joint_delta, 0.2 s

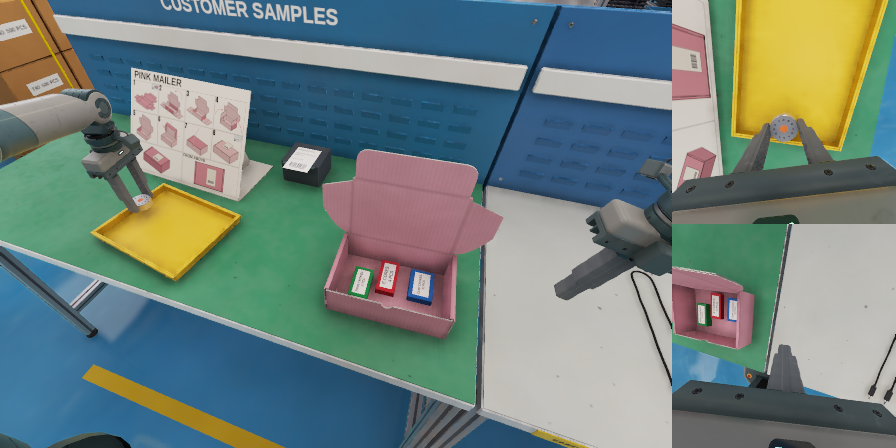R joints 107 62 -109 121 -77 70 -122, 509 -275 161, 1 26 -97, -5 -97 -26, 0. L joints 89 61 -105 53 99 -76 -96, 630 685 50, 0 0 -100, -100 -5 0, 49. Torso joints 682. Base. Head 14 45. Camera 135 21 609, 68 17 -71, 24 -97 0

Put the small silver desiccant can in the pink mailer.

L566541475606484470587498 B500500500
